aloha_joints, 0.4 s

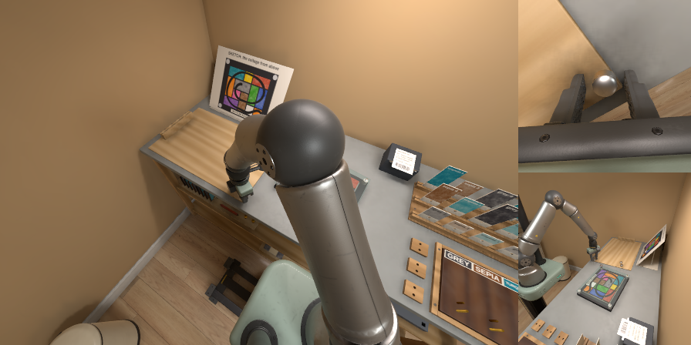R joints -65 36 -3 110 3 34 90, 262 431 21, 0 0 -100, -50 -87 0, 39. Torso joints 510. Base. Camera -6 188 690, 49 30 -82, 53 -85 0
[-1.132, 0.635, -0.047, 1.923, 0.053, 0.587, 1.568, 0.36, 0.510, 0.000, 0.000, 0.000]

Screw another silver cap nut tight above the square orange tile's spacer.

[-1.132, 0.634, -0.047, 1.923, 0.053, 0.587, 1.569, 0.00, 0.510, 0.000, 0.000, 0.000]
